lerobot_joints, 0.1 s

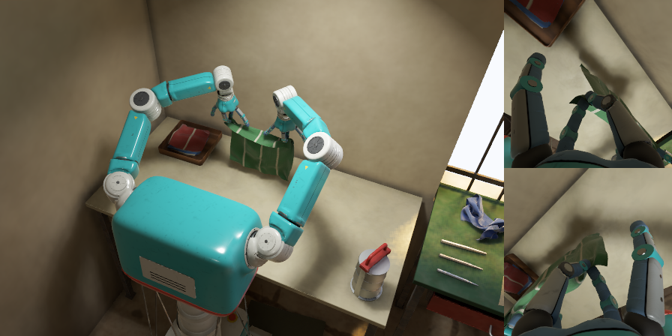R joints 127 41 -104 73 -58 80 44, 552 -119 281, 16 -1 -99, -98 -10 -16, 0, tips 0 -4 123, 75 0 122, 0 7 123, -83 0 119. L joints 112 42 -77 72 -77 95 55, 552 119 291, 17 0 -99, 99 -1 17, 0, tips 0 4 124, 75 0 122, 0 -4 124, -76 0 122. Torso joints 334. Base. Camera -716 -554 1460, 64 29 -71, 41 -91 0
{"right_j1.pos": 126.8, "right_j2.pos": 41.5, "right_j3.pos": -104.3, "right_j4.pos": 73.3, "right_j5.pos": -58.1, "right_j6.pos": 79.9, "right_j7.pos": 44.3, "right_grip.pos": 0, "right_thumb_x.pos": 0.0, "right_thumb_y.pos": -4.1, "right_thumb_z.pos": 123.4, "right_index_x.pos": 75.5, "right_index_y.pos": 0.0, "right_index_z.pos": 122.1, "right_middle_x.pos": 0.0, "right_middle_y.pos": 6.8, "right_middle_z.pos": 123.4, "right_ring_x.pos": -83.0, "right_ring_y.pos": 0.0, "right_ring_z.pos": 118.9, "left_j1.pos": 112.4, "left_j2.pos": 41.9, "left_j3.pos": -76.5, "left_j4.pos": 72.4, "left_j5.pos": -77.0, "left_j6.pos": 95.1, "left_j7.pos": 55.0, "left_grip.pos": 0, "left_thumb_x.pos": 0.0, "left_thumb_y.pos": 3.9, "left_thumb_z.pos": 124.1, "left_index_x.pos": 75.2, "left_index_y.pos": 0.0, "left_index_z.pos": 121.7, "left_middle_x.pos": 0.0, "left_middle_y.pos": -3.8, "left_middle_z.pos": 123.7, "left_ring_x.pos": -75.5, "left_ring_y.pos": 0.0, "left_ring_z.pos": 121.9, "t1.pos": 334.1, "forward.pos": 0.0, "left.pos": 0.0, "turn_left.pos": 0.0}

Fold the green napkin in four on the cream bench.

{"right_j1.pos": 125.7, "right_j2.pos": 40.5, "right_j3.pos": -105.1, "right_j4.pos": 72.7, "right_j5.pos": -61.1, "right_j6.pos": 76.0, "right_j7.pos": 45.2, "right_grip.pos": 0, "right_thumb_x.pos": 0.0, "right_thumb_y.pos": 19.5, "right_thumb_z.pos": 106.4, "right_index_x.pos": 76.2, "right_index_y.pos": 0.0, "right_index_z.pos": 121.6, "right_middle_x.pos": 0.0, "right_middle_y.pos": -24.7, "right_middle_z.pos": 97.3, "right_ring_x.pos": -84.9, "right_ring_y.pos": 0.0, "right_ring_z.pos": 117.2, "left_j1.pos": 111.4, "left_j2.pos": 41.5, "left_j3.pos": -77.3, "left_j4.pos": 71.5, "left_j5.pos": -80.1, "left_j6.pos": 92.0, "left_j7.pos": 53.9, "left_grip.pos": 0, "left_thumb_x.pos": 0.0, "left_thumb_y.pos": -21.1, "left_thumb_z.pos": 105.2, "left_index_x.pos": 75.3, "left_index_y.pos": 0.0, "left_index_z.pos": 121.7, "left_middle_x.pos": 0.0, "left_middle_y.pos": 27.5, "left_middle_z.pos": 96.5, "left_ring_x.pos": -75.3, "left_ring_y.pos": 0.0, "left_ring_z.pos": 122.1, "t1.pos": 334.1, "forward.pos": 0.0, "left.pos": 0.0, "turn_left.pos": 0.0}
